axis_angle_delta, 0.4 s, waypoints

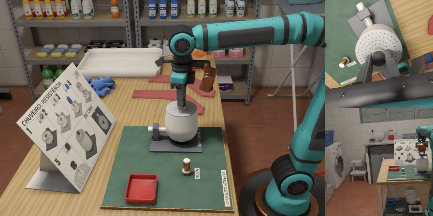R 509 -3 189, 0 0 -100, -30 -95 0, 27. Camera 564 1036 805, 1 -85 -53, -100 1 -3

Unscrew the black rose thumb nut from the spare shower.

position: -0.1 0.1 0.0; rotation: 0.33 0.02 -0.95 0.5; gripper: 4.2
